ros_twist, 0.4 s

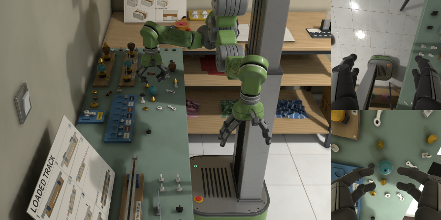R 375 -57 72, 0 0 -100, -97 -23 0, 46, tips 18 -31 130, 18 31 130, -18 31 130, -18 -31 130. L 54 566 209, 0 0 -100, 100 7 0, 126, tips 18 74 147, 18 -74 147, -18 -74 147, -18 74 147. Base. Camera 305 1602 1016, 0 -83 -56, -100 0 -1

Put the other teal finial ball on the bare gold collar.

right_twist: {linear: {x: 0.002, y: 0.000, z: -0.024}, angular: {x: 0.00, y: 0.00, z: 0.00}}
right_gripper: {position: 0.046}
right_thumb: {thumb_x: 0.000, thumb_y: 0.000, thumb_z: 0.000}
right_index: {index_x: 0.000, index_y: 0.000, index_z: 0.000}
right_middle: {middle_x: 0.000, middle_y: 0.000, middle_z: 0.000}
right_ring: {ring_x: 0.000, ring_y: 0.000, ring_z: 0.000}
left_twist: {linear: {x: 0.000, y: 0.000, z: 0.000}, angular: {x: 0.00, y: 0.00, z: 0.00}}
left_gripper: {position: 0.126}
left_thumb: {thumb_x: 0.000, thumb_y: 0.000, thumb_z: 0.000}
left_index: {index_x: 0.000, index_y: 0.000, index_z: 0.000}
left_middle: {middle_x: 0.000, middle_y: 0.000, middle_z: 0.000}
left_ring: {ring_x: 0.000, ring_y: 0.000, ring_z: 0.000}
cmd_vel: {linear: {x: 0.000, y: 0.000}, angular: {z: 0.000}}
